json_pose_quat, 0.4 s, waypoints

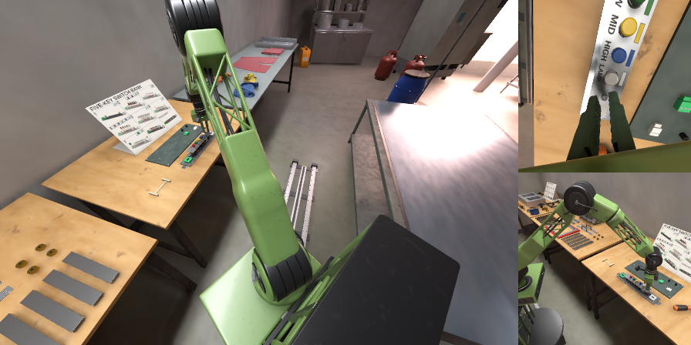R 892 -233 57, 0 0 -100, 50 87 0, 14. Base. Camera -2 141 676, 50 -46 -74, -68 -74 0
{"arm": {"position": [0.892, -0.233, 0.057], "rotation": [0.001, 0.260, 0.966, 0.001], "gripper": 0.014}, "base": [0.000, 0.000, 0.000]}

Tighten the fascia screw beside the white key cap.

{"arm": {"position": [0.891, -0.234, 0.046]}}
